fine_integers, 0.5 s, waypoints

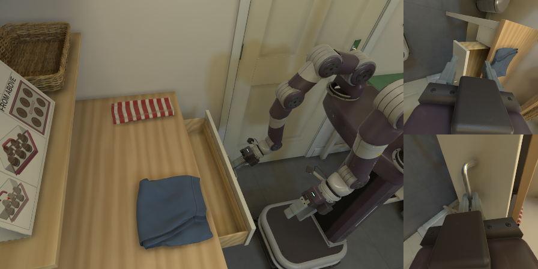R 470 -187 738, 81 2 -59, 59 1 81, 10. L 415 191 954, 57 1 -82, 82 0 57, 59. Base. Camera 875 518 1755, -22 -66 -72, -97 24 7
47039,-18659,73849,16500,16749,8536,993,41459,19071,95423,18801,18760,5958,5920,0,0,0

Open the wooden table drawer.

40078,-18964,73508,17146,17357,7806,720,41434,19027,95451,18799,18751,5980,5920,-5,-6,-2
